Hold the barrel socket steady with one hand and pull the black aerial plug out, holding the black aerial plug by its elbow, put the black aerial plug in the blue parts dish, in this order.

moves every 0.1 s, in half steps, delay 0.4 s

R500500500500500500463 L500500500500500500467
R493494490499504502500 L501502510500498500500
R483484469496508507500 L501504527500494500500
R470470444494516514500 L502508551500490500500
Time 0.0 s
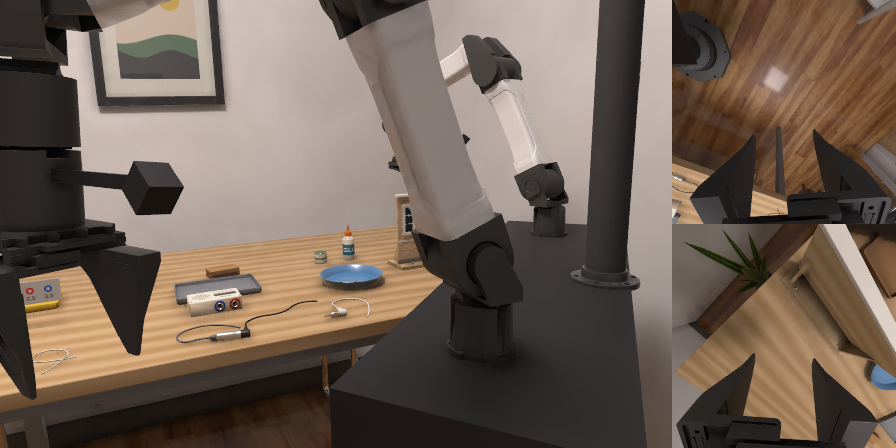C510 R561541571500600500450500413075 L453539333500600499451499413075

R453454415491522521500 L501508579500486500500
R442444398491526526500 L502510595501482502500
R440442388489528528500 L503510601501480502500
R442446381487530527500 L503510601500480500500
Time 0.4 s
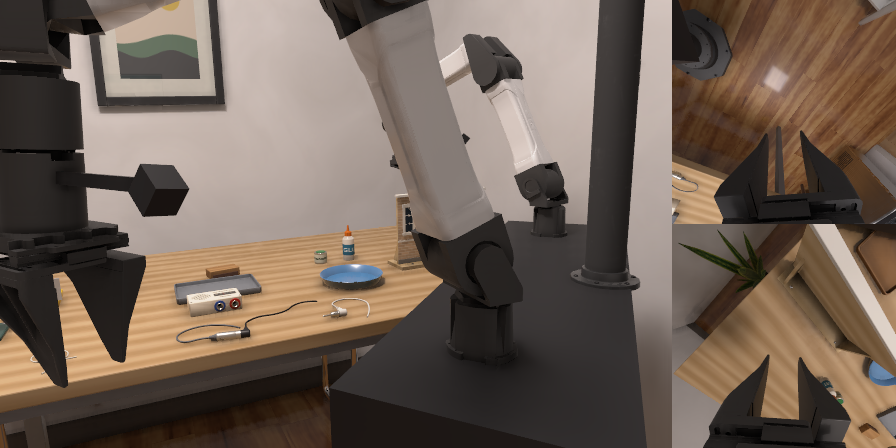C510 R560540569499600499448498414038 L453540335500600499452499412042

R439454380487530527500 L503512601500480500500
R436462377487530529500 L502512603501480502500
R436472377488530532500 L504512603501480502500
R440484374491528534500 L502512603501480502500
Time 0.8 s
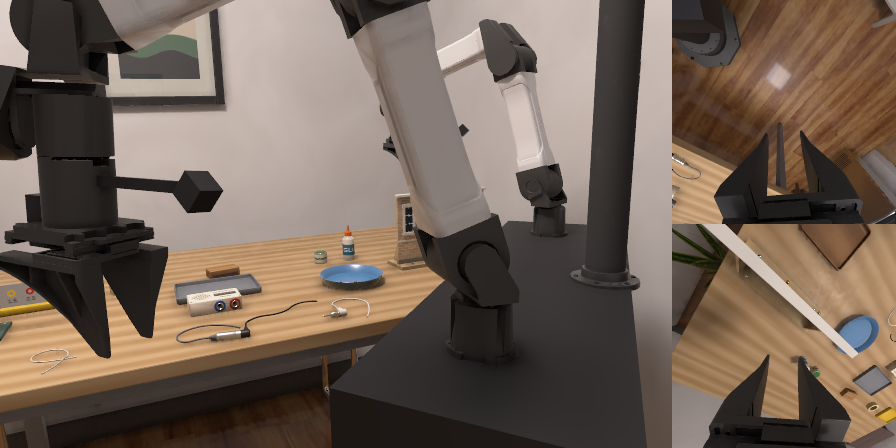C510 R551532554484599495438486423038 L453542349500600499460499408042

R439496372493526535500 L502510603500480500500
R439510372495524535500 L504514603500478500500
R442520375495524535500 L504518603500478500500
R445530376497524534500 L502520603500478500500
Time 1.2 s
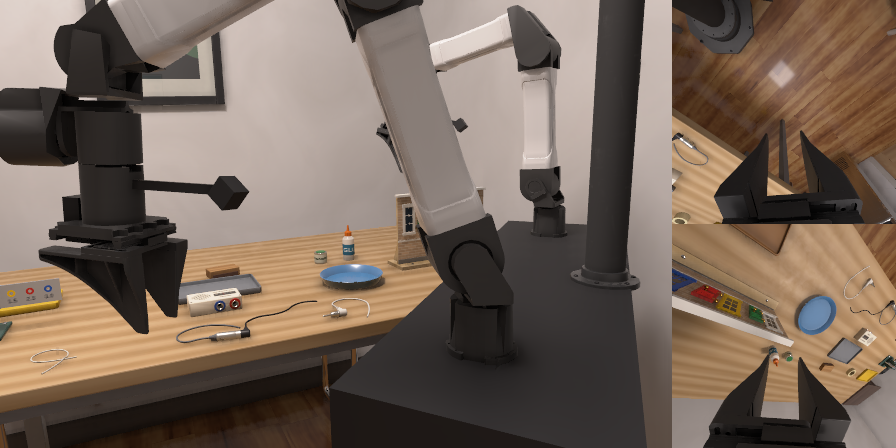C510 R539525530464593493429467438038 L453545369500600500472500404042

R445534378497524534500 L500522602500480500500
R446538380497524534500 L500524602500480500500
R446538382497524534500 L500530602501480502500
R447540384497524534500 L501534601501480502500
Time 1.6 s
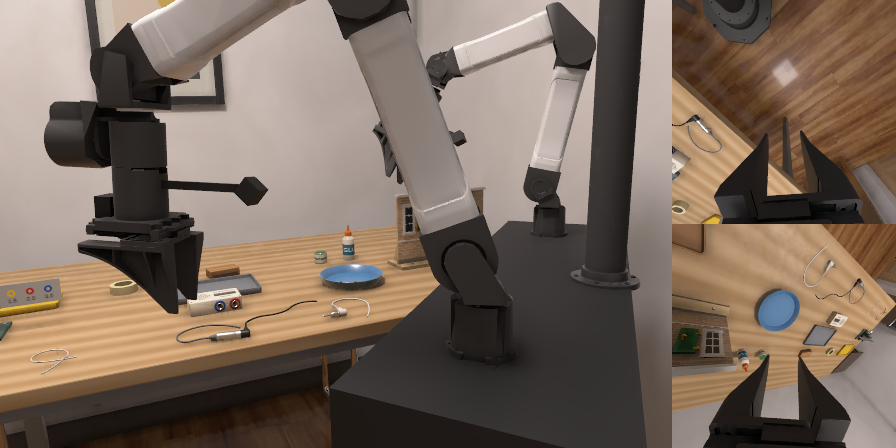C510 R528526509444583497429450450038 L454547386500600500485500401042

R446538382495524533500 L501540599500482500500
R444542383492524531500 L502544595500482500500
R447544384492524529500 L499548594500482500500
R447544384492524529500 L501550591500482500500
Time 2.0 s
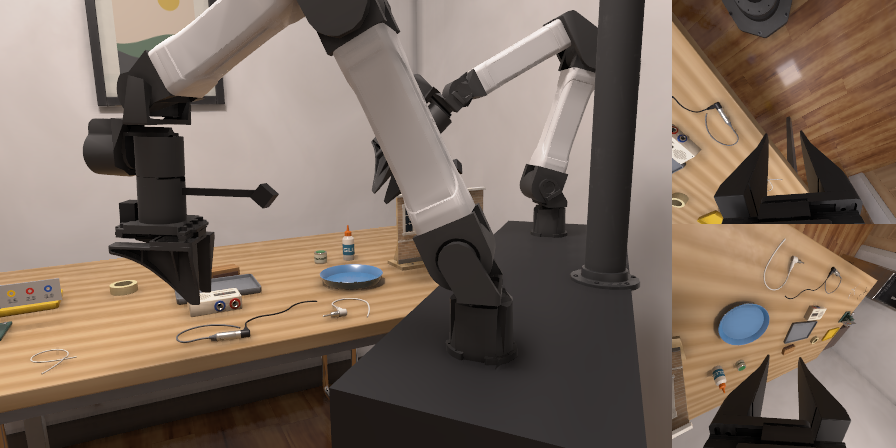C510 R519533488429570504435436460038 L454551403500600500496500400042

R449546384492524531500 L501552591501482502500
R446546382492522531500 L502550582501484502500
R442542381492522531500 L502544572500488500500
R446538390492520529500 L499536556500490500500
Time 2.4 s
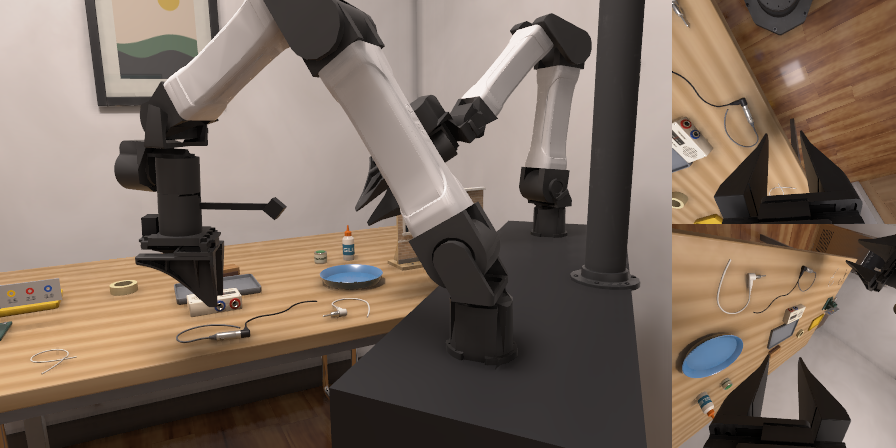C510 R509538470419557512442424471038 L454557417500600500506500400042

R455536405494518524500 L497528542
R469530428497514518500 L499518527500494500500
R477524448497510513500
R484516465498506509500 L498506509
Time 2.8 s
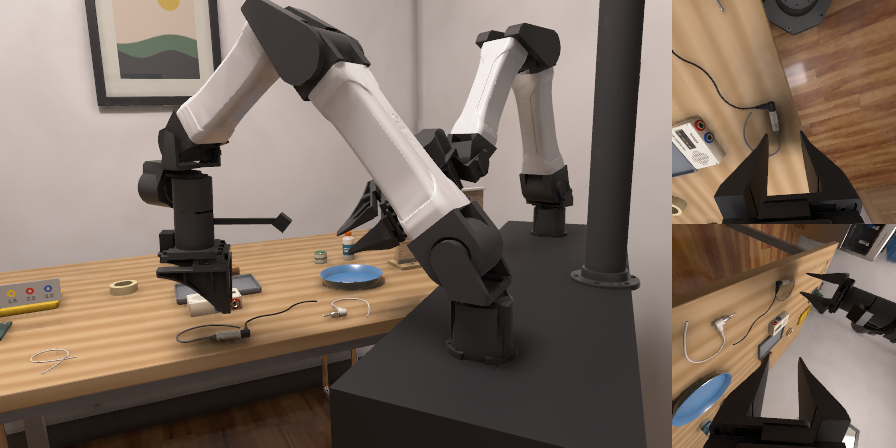C510 R500545451412542522454413482038 L455565431500600500515500401042

R490510480
R495504489499502502500
hold
hold
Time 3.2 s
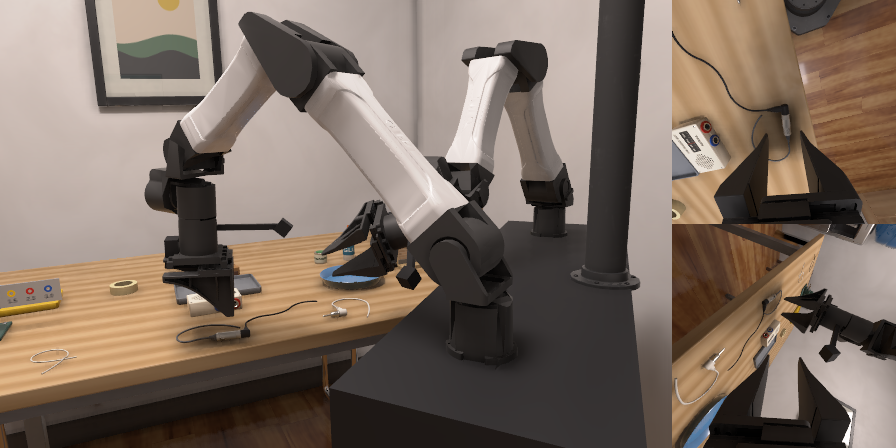C510 R493550436409531529465407489038 L455569437500600500519500402042

R499500496
hold
L501514502
L501528498
L505544495500498500500
L508556492498498499500
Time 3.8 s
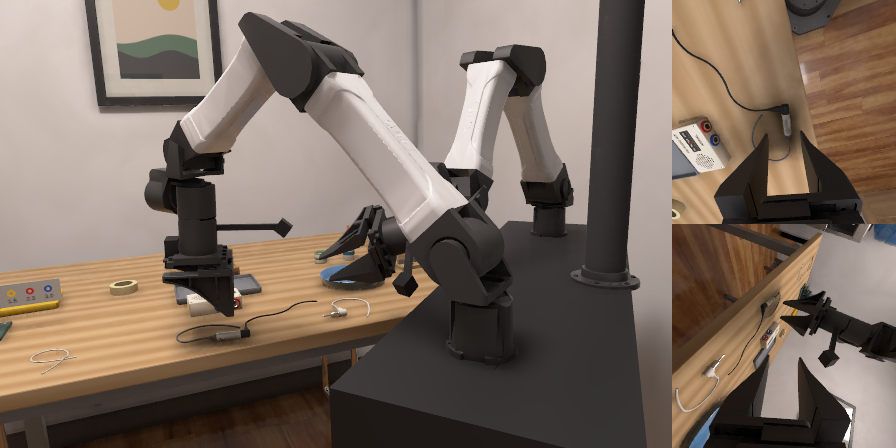C510 R492551435409530530466406490038 L455569437500600500519500402042

L506556492
L505546495
L501532498
L499522496
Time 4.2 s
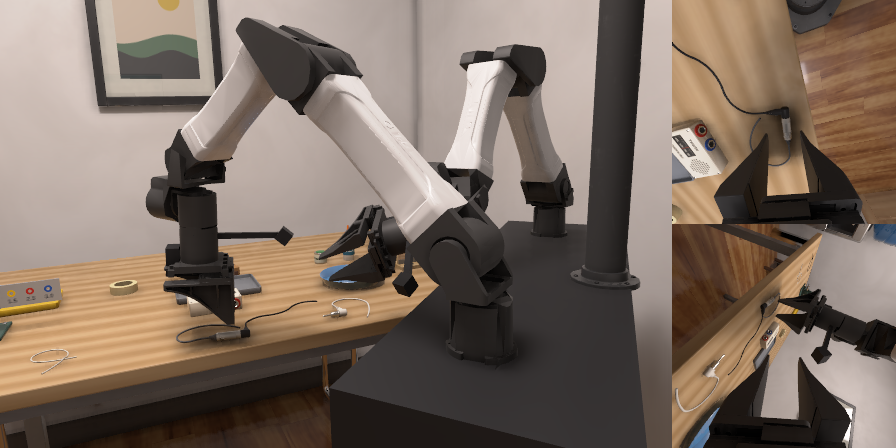C510 R492551435409530530466406490038 L454572436500600500520500402042

hold
hold
L503510495499498498460
L503510495499498498460
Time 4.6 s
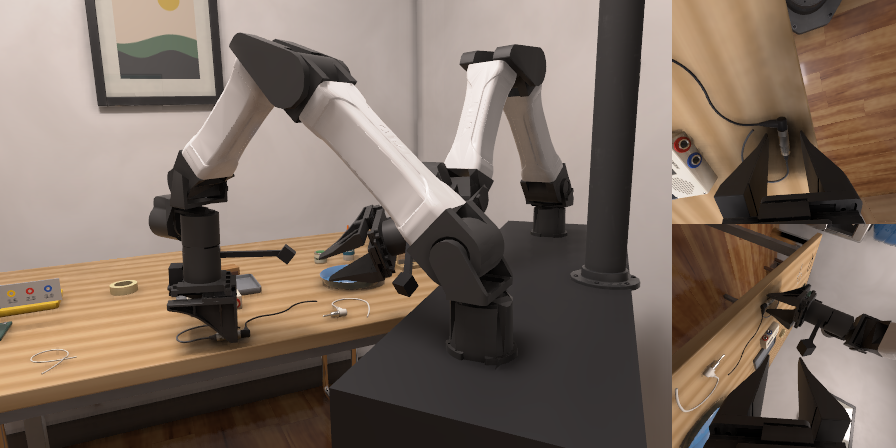C510 R492551435409530530466406490038 L455580436500600500520500402042

L501510498499500498468
L498510509502500501500
R498502499 L496506507
R485506500 L498494507505494496500
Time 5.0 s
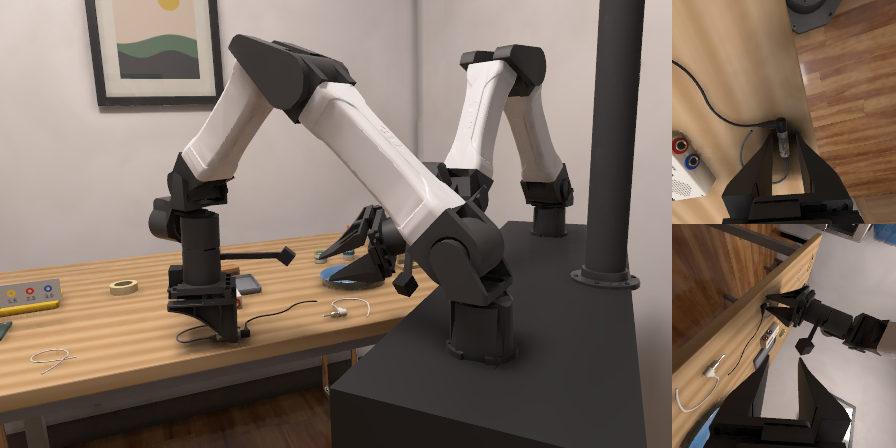C510 R492551435409530530466406490038 L455580435501600499521499402021

R473510501 L500480508506490490500
R455518504 L503464512508484483500
R439522511499500498500 L503456512511478478500
R429526514 L505458511512474476500
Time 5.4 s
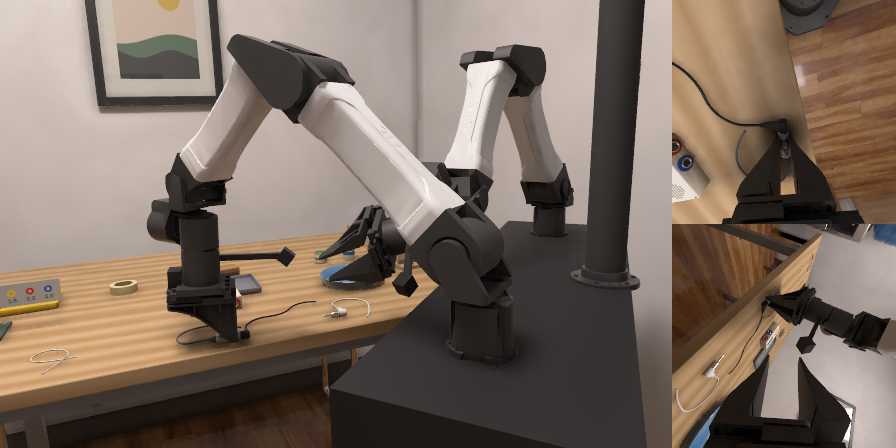C510 R492551435409530530466406490038 L455580434502600499521498402012

R425526515499500498500 L509466510511472474500
R427526514 L511472511511472472500
R429526514499498498500 L511474511511472472500
R443522510 L509478510509478479500
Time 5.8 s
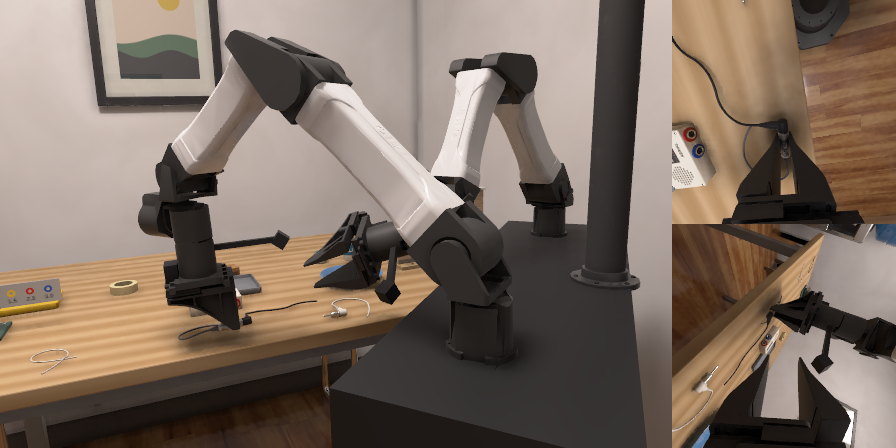C510 R484554436410530530465407490038 L456574436512599504530500405012

R457518508 L507482509506484484500
R474512505 L504490507504490491500
R487508504 L501494504503494495500
L499496502
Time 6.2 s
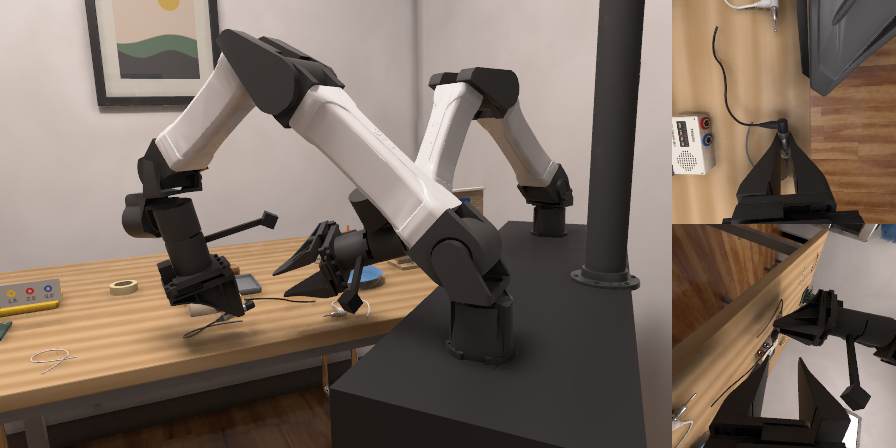C510 R472558438410531529465407490038 L458569437526596513545500411012

L500498500501498498500
R498506501501500498500
hold
R497508505
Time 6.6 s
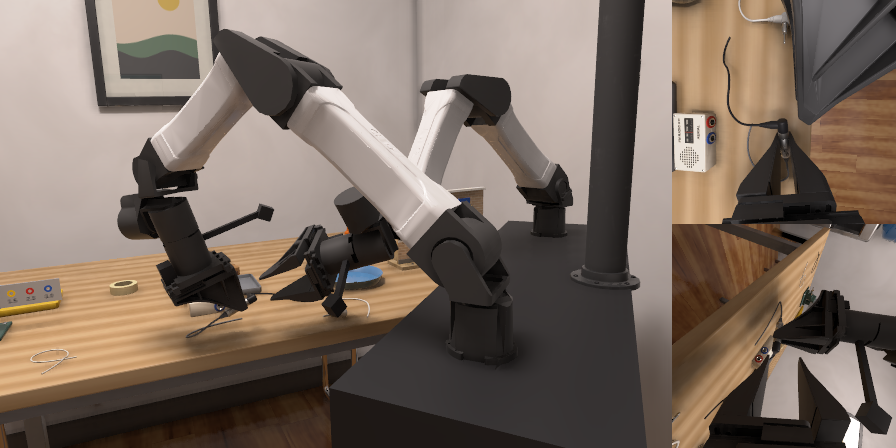C510 R468559438410531529465407491038 L459568438530594516549499413012

R497510505499502498500
R491516505496504499500
R484524509494508500500
R477530513490510503500
R475532515490512503500
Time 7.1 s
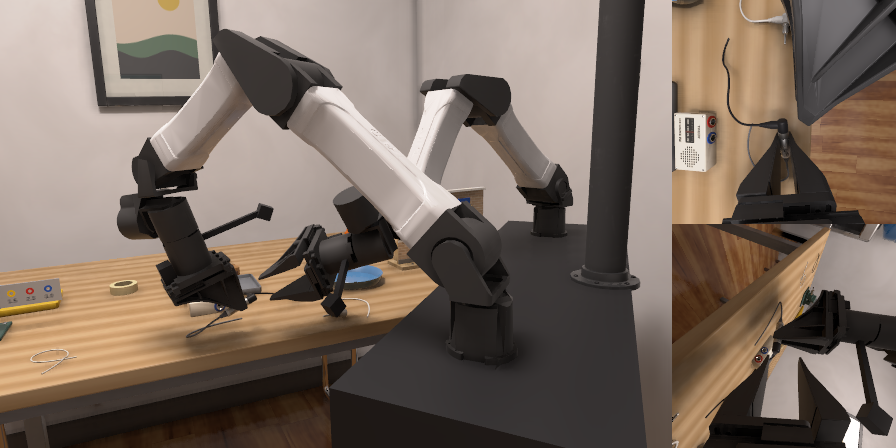C510 R468559439410531529465407491038 L459567439530594516549499413012

R477526513492508502500
R480516510
R488508508
R491506507
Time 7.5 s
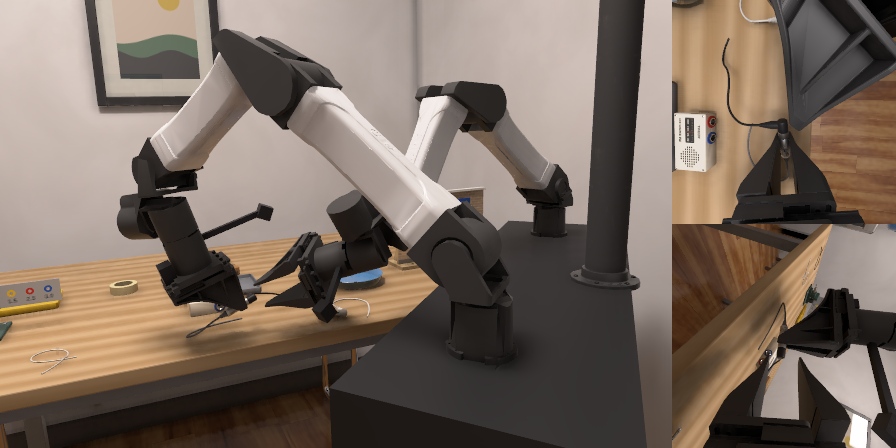C510 R465563440411532532465406496038 L459567439530594516549499413012

hold
hold
hold
R491504507507502504500
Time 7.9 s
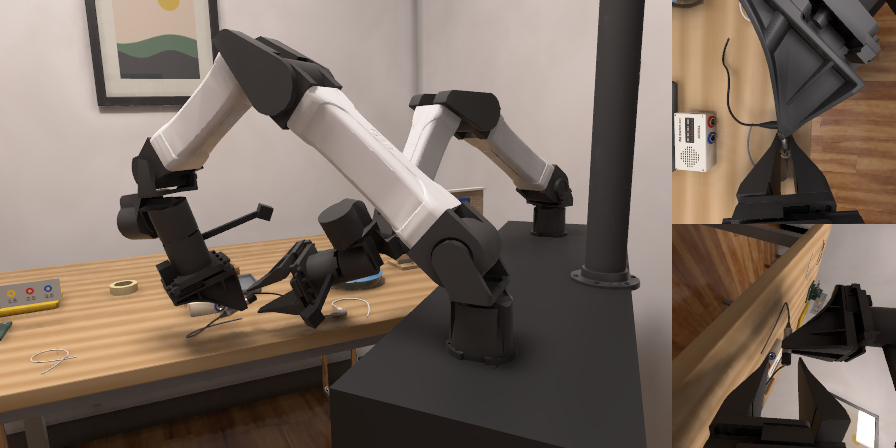C510 R462565441411532533466406499038 L459567438530594516549499413012

R487504512515502508462
R489504511515502508500
hold
R498506507
R498506509 L499498498
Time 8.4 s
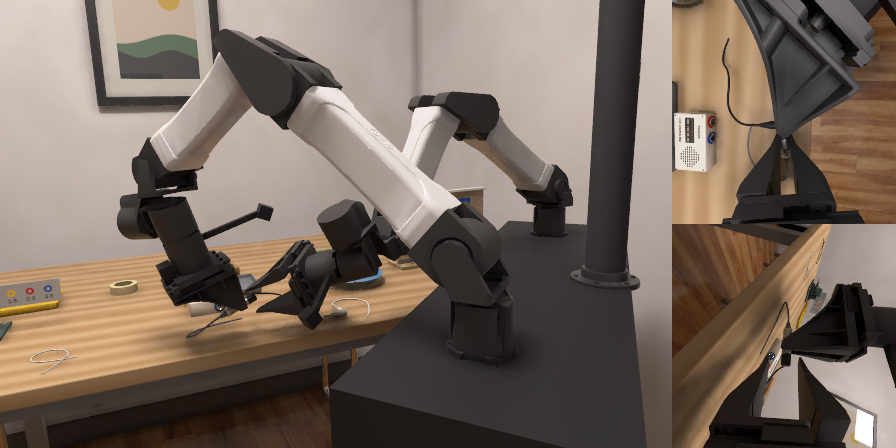C510 R461565442411530534467406497036 L459567438530594516549499413012

R502504516502504499500 L490502494500496500500
R506502523504506499500 L480506489499494504500
R514500534504510499500 L470508481498494507500
R522496542506512498500 L460514476496492509500
R528494548506514498500 L450516470496492514500
R530492554508516500500 L438522463493492519500
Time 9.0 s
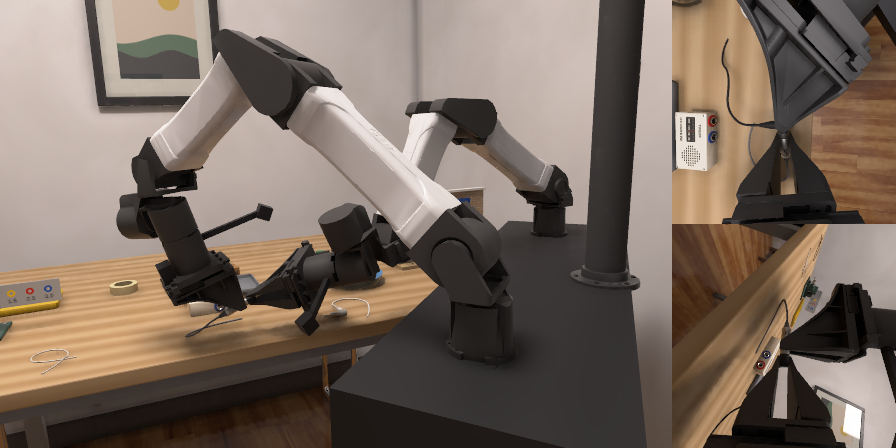C510 R460564442410526535470405493011 L459568439529594517550500413012

R531492558508518500500 L426528458490490524500
R534494563 L414532453488490530500
R535494567510522497500 L407536449
R535494571512526497500 L399540450486490537500
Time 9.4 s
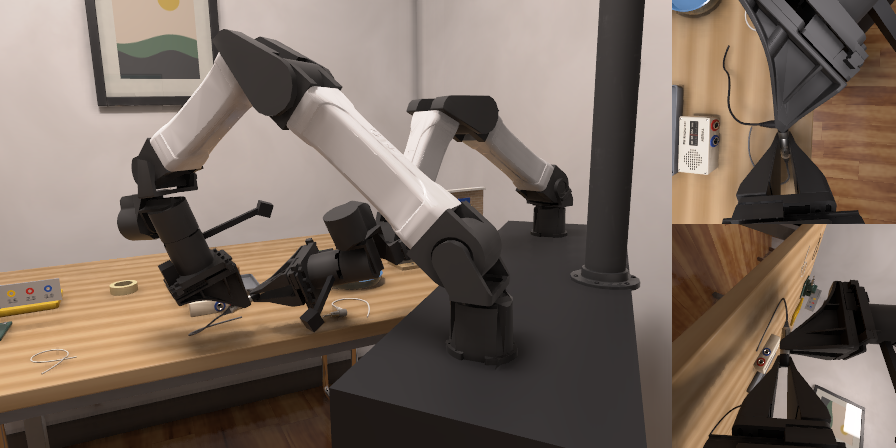C510 R462563443410525535471405494011 L460567439532593519551500414012

R536494575 L396540448
R533494574512526499500 L410534453
R529490550
R526482532503510503500
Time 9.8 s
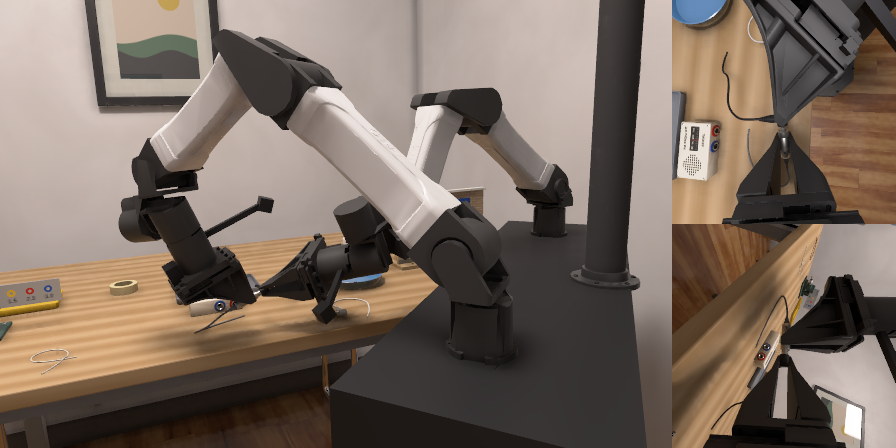C510 R465562445409525533471404494011 L461565440535591520551499414012

R517480522
hold
L497508503
hold
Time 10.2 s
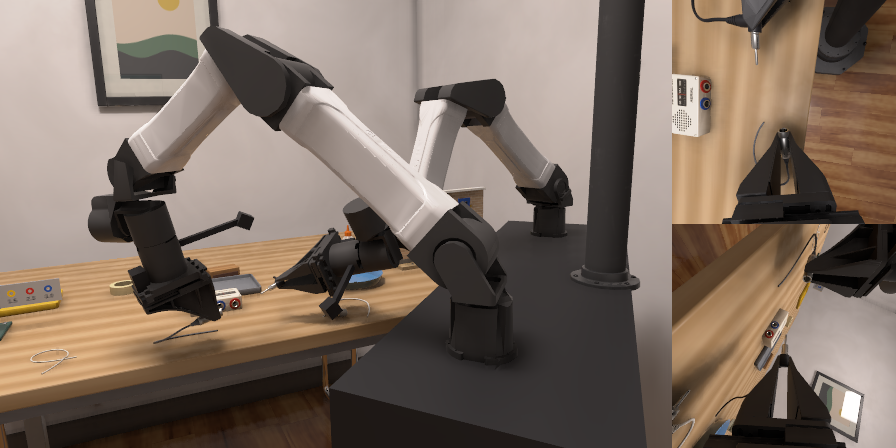C510 R471562453413525543469405492011 L449569433522596517556502417012

R502490508
R507480517498504499500 L502510506496510507500
R514470529496504495500 L506516507493518512500
R524456549493504491500 L514522506492526515500
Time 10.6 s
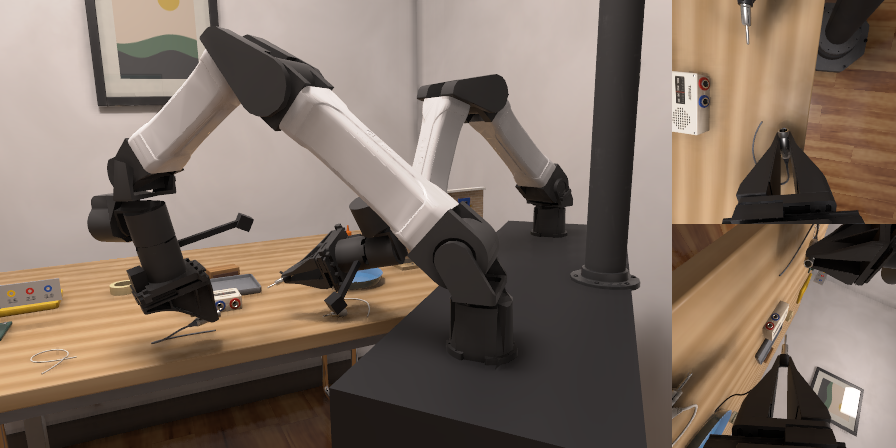C510 R474561456414524545469405492011 L449570433520597516555502417012

R534452563490504488500 L520522505490530517500
R544462577490504486500 L520520505489532520500
R550478583489506484500 L517516508489532520500
R553494587491506482500 L515514508489534522500
